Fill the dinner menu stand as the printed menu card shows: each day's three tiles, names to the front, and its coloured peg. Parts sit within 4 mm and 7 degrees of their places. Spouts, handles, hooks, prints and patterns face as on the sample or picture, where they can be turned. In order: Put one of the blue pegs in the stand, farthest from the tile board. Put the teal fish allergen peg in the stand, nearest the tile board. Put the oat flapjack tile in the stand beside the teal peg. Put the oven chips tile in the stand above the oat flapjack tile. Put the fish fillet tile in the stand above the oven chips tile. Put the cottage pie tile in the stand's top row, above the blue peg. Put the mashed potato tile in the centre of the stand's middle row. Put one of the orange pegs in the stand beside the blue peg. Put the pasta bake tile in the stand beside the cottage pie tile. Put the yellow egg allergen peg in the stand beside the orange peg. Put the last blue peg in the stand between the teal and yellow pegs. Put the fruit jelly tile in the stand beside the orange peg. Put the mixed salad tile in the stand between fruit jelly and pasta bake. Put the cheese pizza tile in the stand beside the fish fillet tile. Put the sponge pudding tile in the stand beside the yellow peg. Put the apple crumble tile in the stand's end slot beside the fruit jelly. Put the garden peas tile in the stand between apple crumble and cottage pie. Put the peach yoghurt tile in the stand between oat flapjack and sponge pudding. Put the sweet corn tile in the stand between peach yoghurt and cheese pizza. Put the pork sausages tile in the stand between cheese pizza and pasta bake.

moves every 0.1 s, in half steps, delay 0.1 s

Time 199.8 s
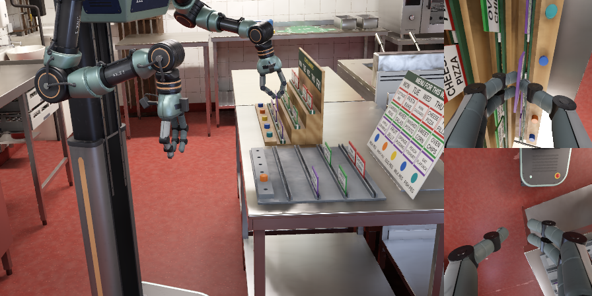C521 R465609537500600500532500595026t500478646i512521647m488521647e391570558 L545616691523597502403523502000t500509645i512493647m488492646e466541729

hold
hold
hold
hold
hold
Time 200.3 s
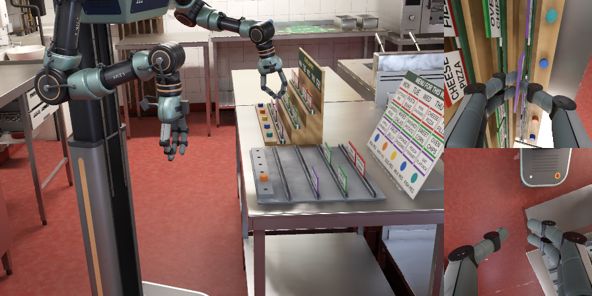C521 R465610534500600500532500595026t500478646i512521647m488521647e392570558 L545615689523597503403523502000t500509645i512493647m488492646e466541729

hold
hold
hold
L500496508
L504498531500500503500
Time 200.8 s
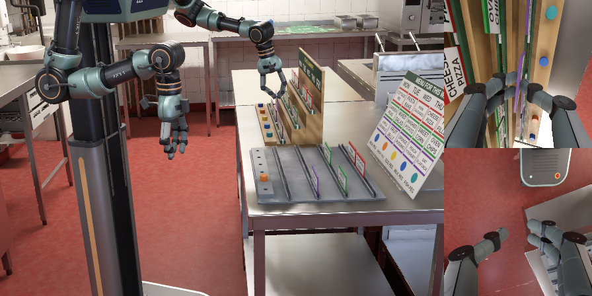C521 R465610535500600500532500595026t500478646i512521647m488521647e391570559 L545615690523597503403523502000t500509645i512493647m488492646e466541729

L507498561500500506500
L510498584500500506500
L513502598499500507500
L515502603500498508500
L514502604502498507500
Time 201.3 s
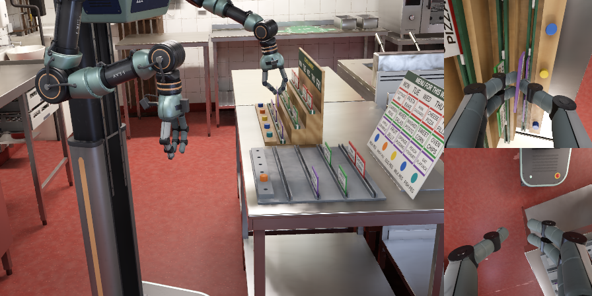C521 R465610535500600500532500595026t500478646i512521647m488521647e392570559 L549616713517599503401517501000t500509645i512493647m488492646e475520738

L512500603502500504500
L508498604502500504500
L504498609502498504500
L501502609503498503500t500490496i500506498
L498508603504500501500
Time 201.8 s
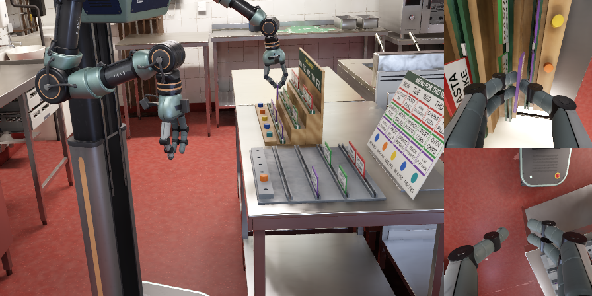C521 R465610535500600500532500595026t500478646i512521647m488521647e392570559 L551617739513599504401513500000t500509645i512493647m488492646e478513740

L489522595504500501500
L483536582
L478548561504498501500
L478550534
L481540515
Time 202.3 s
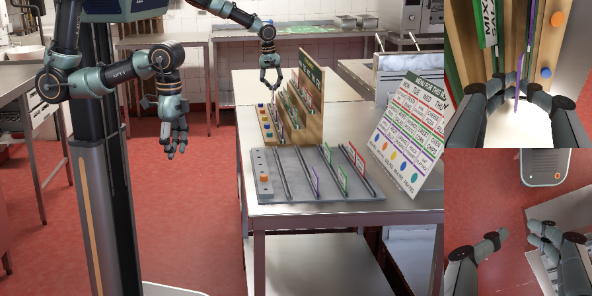C521 R465610535500600500532500595026t500478646i512521647m488521647e391570558 L547628762511599506401511500000t500509645i512493647m488492646e476529734

L486522504
L493508499
L496502499
hold
hold
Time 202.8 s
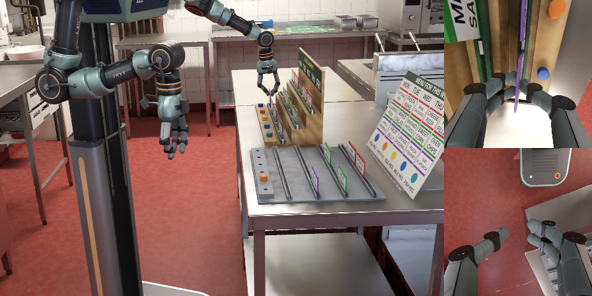C521 R465610535500600500532500595026t500478646i512521647m488521647e391570558 L546631762511599507401511500000t500509645i512493647m488492646e476532733

hold
hold
L497494497
hold
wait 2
L499502501499498499500
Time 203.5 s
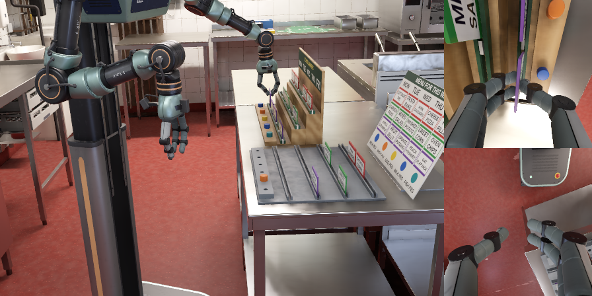C521 R465610535500600500532500595026t500478646i512521647m488521647e391570558 L546631762511599507401511500000t500509645i512493647m488492646e476532733

L499506501500494497500
L499510499
L498512496499498499500
L499512499494498500500
L497512503492496500500
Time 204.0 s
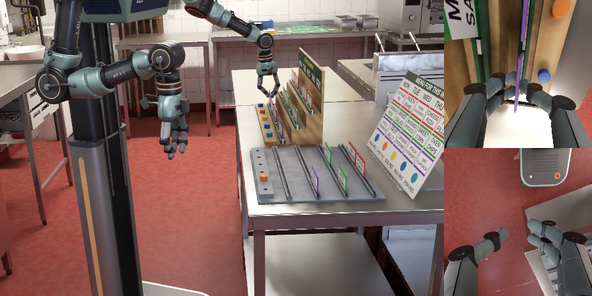C521 R465610535500600500532500595026t500478646i512521647m488521647e391570558 L546634762512599506401513497000t500509645i512493647m488492646e477535731

L497508503493490499500
L497506503493486499500
hold
hold
hold
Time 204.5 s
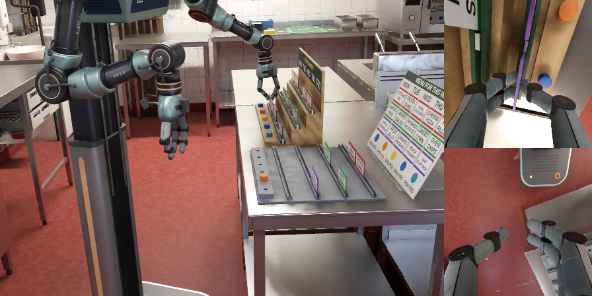C521 R465610535500600500532500595026t500478646i512521647m488521647e391570558 L546636763512599501401512489000t500509645i512493647m488492646e479537728

L499498499500498500500t500492496i500505498m500506498
L499498499500496500500t500497499i500502500m500502500
L499498499500496500500t500501500i500499500m500499500
L497498500500496500500t500502500i500498500m500498500
Lt500503500i500496500m500497500
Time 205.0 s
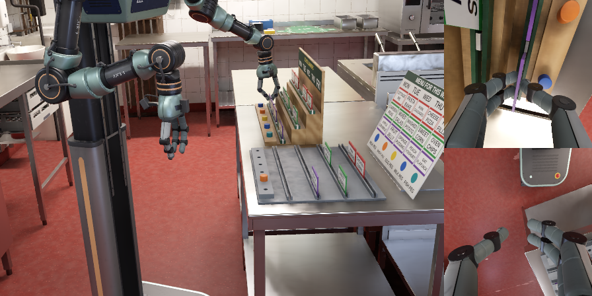C521 R465610535500600500532500595026t500478646i512521647m488521647e391570558 L546636763512599501402512486003t500511646i512493647m488490647e480538728

Lt500503500
Li500497500
Li500497500
L499494499t500503500i500495500m500497500
L497484497t500506500i500492500m500493500
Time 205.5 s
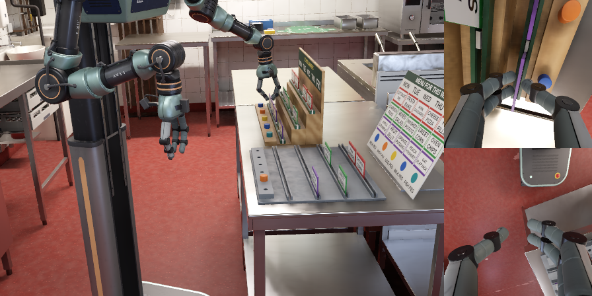C521 R465610535500600500532500595026t500478646i512521647m488521647e391570558 L546636763512599501402512485009t500514646i512488647m488488647e480538728

L496470499
L496458496
L497448489
L497448465500502500500
L500454438
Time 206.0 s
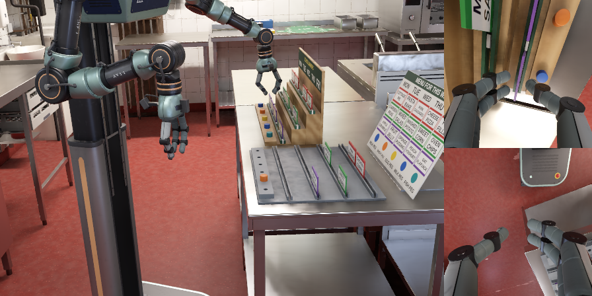C521 R465610535500600500532500595026t500478646i512521647m488521647e391570558 L546627762512599502402512486022t500520646i512481647m488481647e475525736

L501464412499502501500
L502474397497502503500
L503482392497504503500
L503486389
L502488391497502500500
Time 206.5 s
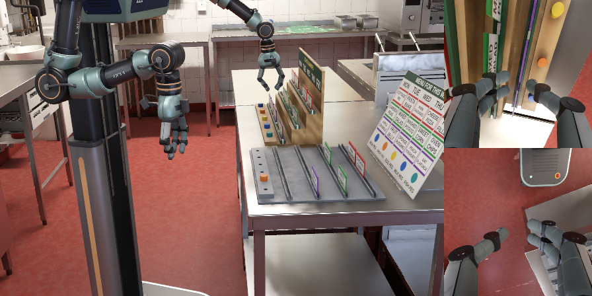C521 R465610535500600500532500595026t500478646i512521647m488521647e391570558 L547620740511599501401511488022t500520646i512481647m488481647e477513740

L503490392497502500500
L503490389
L504488391499502501500
L506488392499504501500
L506488389
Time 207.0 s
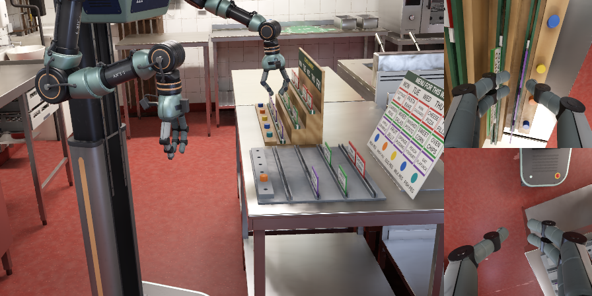C521 R465610535500600500532500595026t500478646i512521647m488521647e392570559 L548618708510600499401510490022t500520646i512481647m488481647e473533733

L506488392500502500500
L509488389500502500500
L510492393501504499500
L510494390
L513494390499502499500
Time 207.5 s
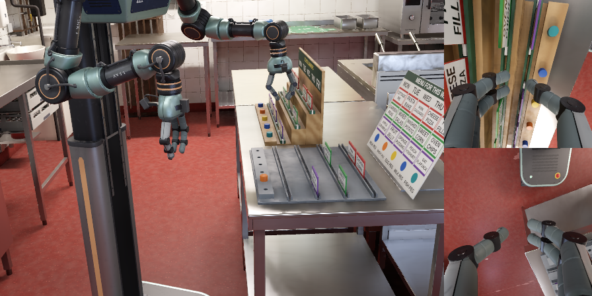C521 R465610535500600500532500595026t500478646i512521647m488521647e392570559 L551616679510599499401510493022t500520646i512481647m488481647e473559709

L517496392499502499500
L519500393501502499500
L519504396501504499500
L522506396500504497500
L523508397
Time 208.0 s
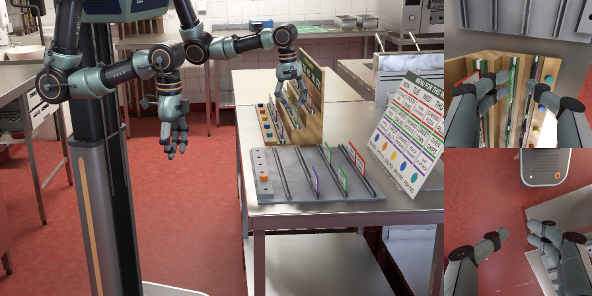C521 R465610535500600500532500595026t500478646i512521647m488521647e392570559 L557616650511599499401511495022t500520646i512481647m488481647e477571675

L527512395501502496500
L529514397
L530518401501502496500
L533522403501502496500
L535526405500504497500
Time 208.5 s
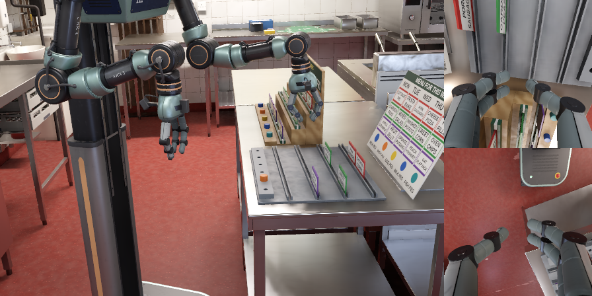C521 R465610535500600500532500595026t500478646i512521647m488521647e391570559 L564620625513599500401513497022t500520646i512481647m488481647e482569652

L534526412500504497500
L530526428
L527522443500500497500
L518518465500500497500
L510512482
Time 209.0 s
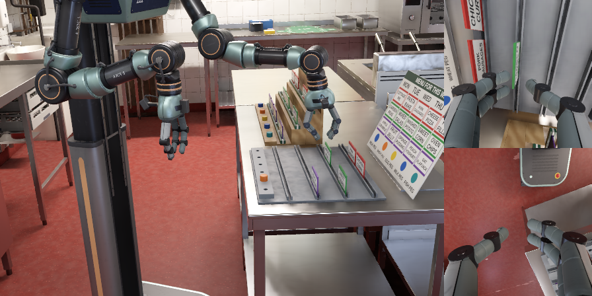C521 R465610535500600500532500595026t500478646i512521647m488521647e391570559 L574627602515599500401515499022t500520646i512481647m488481647e495558636

L504504493
hold
hold
hold
hold
hold
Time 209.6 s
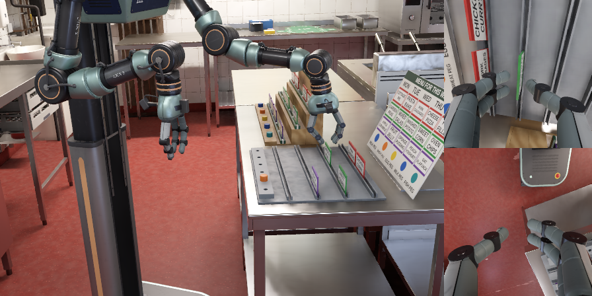C521 R465610535500600500532500595026t500478646i512521647m488521647e391570559 L575629600515599500401515499022t500520646i512481647m488481647e496557635

L499500504
hold
L499500504
hold
hold
L500512500t500495500i500506500m500505500
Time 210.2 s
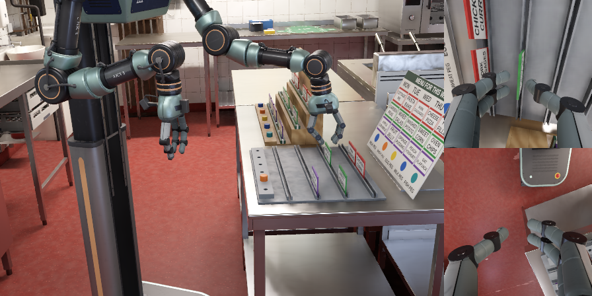C521 R465610535500600500532500595026t500478646i512521647m488521647e391570559 L575629600515599500401515499022t500520646i512481647m488481647e496557635

L501526501499502499500t500494500m500506500
L500530503t500494500i500506500m500506500
L499524501t500494500i500507500m500506500
L499516501t500494500i500506500m500506500
L499506501t500494500i500507500m500506500
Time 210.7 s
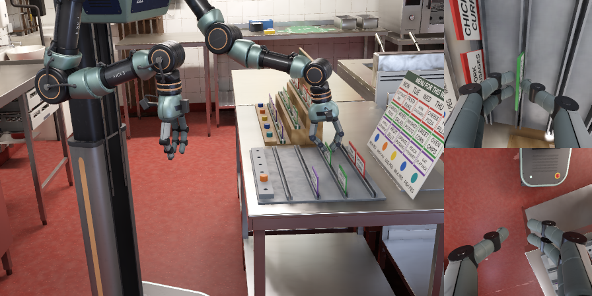C521 R465610535500600500532500595026t500478646i512521647m488521647e391570559 L576636600516599499401516500007t500512646i512489647m488488647e498556636

Lt500494499i500506499m500506499
L496494502t500498499i500503499m500502499
L496484502t500494497i500505497m500504498
L499472501t500490495i500508496m500507497
L496458507501500501500i500508496m500507497
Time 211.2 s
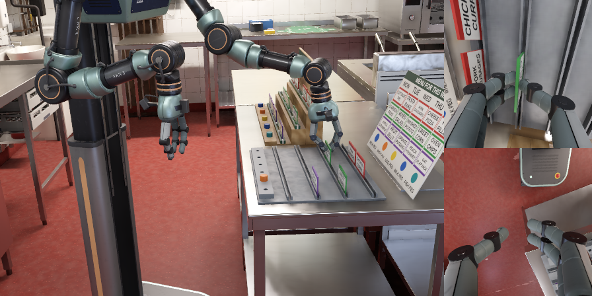C521 R465610535500600500532500595026t500478646i512521647m488521647e391570559 L576634600516599499401516500000t500509646i512492647m488491647e498556636

L492444517t500490495i500508496m500508496
L487436542502500504500
L481434566502500507500i500508497m500508497
L477442585502500507500
L475450593502500507500
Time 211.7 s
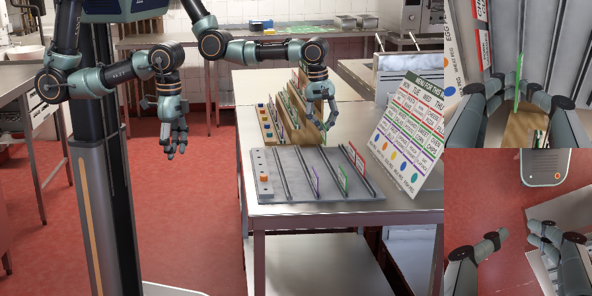C521 R465610535500600501532499595026t500478646i512521647m488521647e391570559 L572618613512599501401512500000t500508645i512492647m488492647e491563643

L475458596502500507500
L476462595502500507500
L475466599502498507500
L477472600502498507500
L477474603503500506500
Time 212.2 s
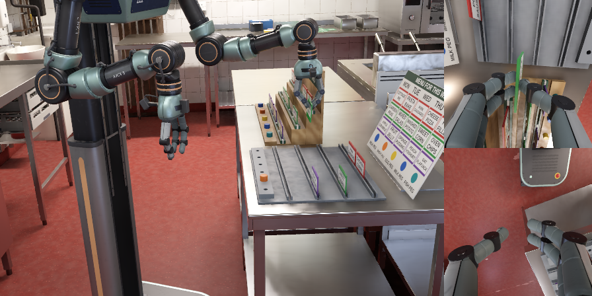C521 R465610535500600500532500595026t500478646i512521647m488521647e391570559 L566609637507600502400507500000t500508645i512492647m488492647e488567658

L478478604502500504500
L480482606502500504500
L481486607502500504500
L487490607
L490494604501500501500
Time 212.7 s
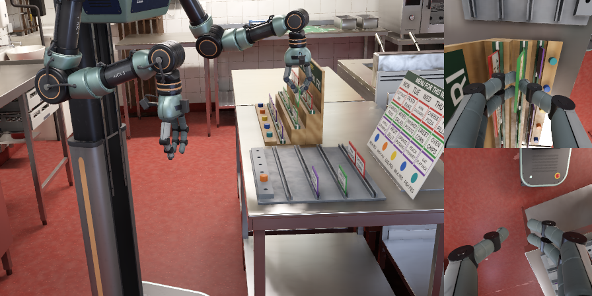C521 R465610535500600500532500595026t500478646i512521647m488521647e391570559 L561604668503600503400503500000t500508645i512492647m488492647e486562694

L494496605
L498498603
L501500606503500500500
L505502607
L507504606501500499500
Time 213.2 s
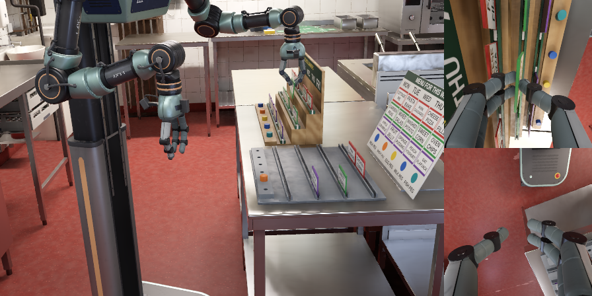C521 R465610535500600500532500595026t500478646i512521647m488521647e391570559 L561604694503600505400503500000t500508645i512492647m488492647e484550715

L508502604501500496500
L508500604501500496500
L508498604501500496500
L505496605501500496500
L501494606501500493500
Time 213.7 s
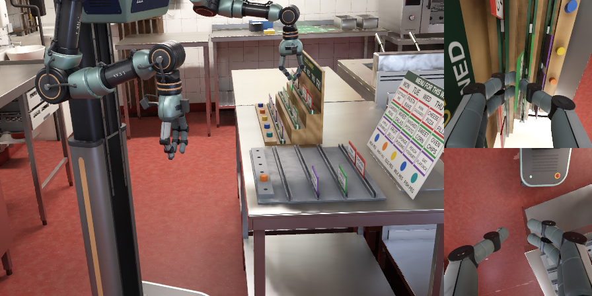C521 R465610535500600500532500595026t500478646i512521647m488521647e392570559 L564605722506600505400506500000t500508645i512492647m488492647e483532730

L498490606501500493500
L494488605501500493500
L489494598501500493500
L485502597503500494500
L481518580503500494500
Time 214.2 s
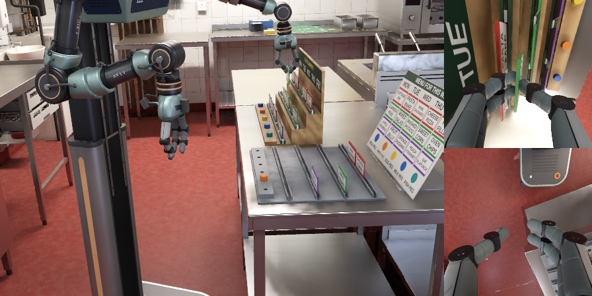C521 R465610535500600500532500595026t500478646i512521647m488521647e391570558 L563604751512599506401512500000t500508645i512492647m488492647e483517737

L479536559501500493500
L479548535
L481552521501500496500
L488542508
L492526500503500497500
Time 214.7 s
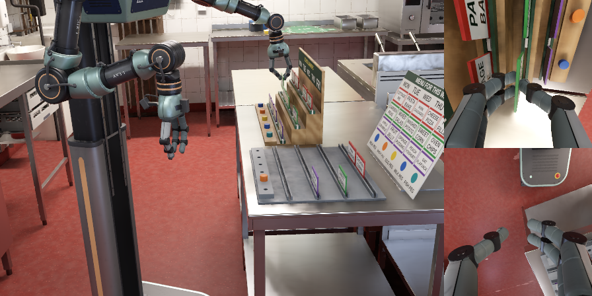C521 R465610535500600500532500595026t500478646i512521647m488521647e391570558 L559617763516598506401516500000t500508645i512492647m488492647e481526734

hold
hold
L499496499
hold
hold
L496498496500496500500
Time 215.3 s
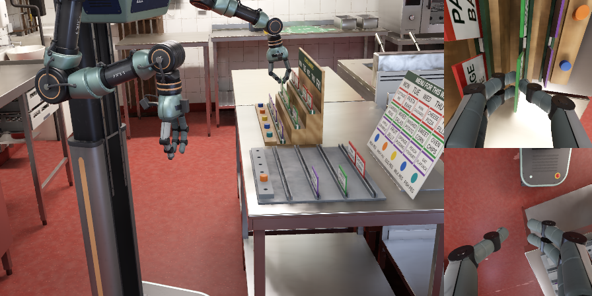C521 R465610535500600500532500595026t500478646i512521647m488521647e391570558 L558618763517598507401517501000t500508645i512492647m488492647e481527734

L494500495500494500500
L494500497
L496502499
L497506494499500499500
L498510493
